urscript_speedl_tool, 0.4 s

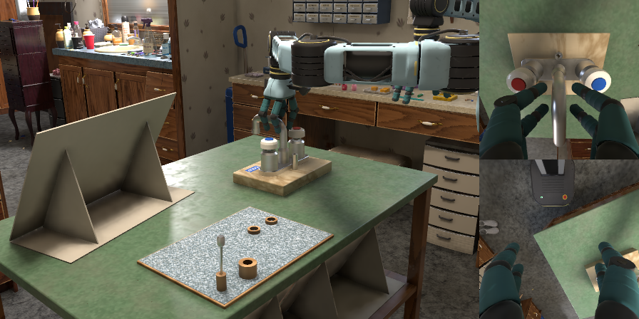R 447 271 1273, 0 100 0, -90 0 -43, 112, tips 19 -66 131, 19 66 131, -19 66 131, -19 -66 131. L 96 366 1369, -5 100 4, -65 0 -76, 35, tips 19 26 131, 19 -25 131, -19 -24 131, -19 25 131. Base. Camera 1356, -1 32 95, 100 3 0

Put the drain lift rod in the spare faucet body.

speedl(in_tool([0.000, 0.000, 0.000, 0.00, 0.00, 0.00]), a=5) # right
rq_move(0) # right
set_thumb([0.000, 0.000, 0.000]) # right
set_index([0.000, 0.000, 0.000]) # right
set_middle([0.000, 0.000, 0.000]) # right
set_ring([0.000, 0.000, 0.000]) # right
speedl(in_tool([0.030, 0.066, -0.120, 0.00, 0.01, 0.31]), a=5) # left
rq_move(175) # left
set_thumb([0.000, 0.000, 0.000]) # left
set_index([0.000, 0.000, 0.000]) # left
set_middle([0.000, 0.000, 0.000]) # left
set_ring([0.000, 0.000, 0.000]) # left
set_base([0.000, 0.000, 0.000])
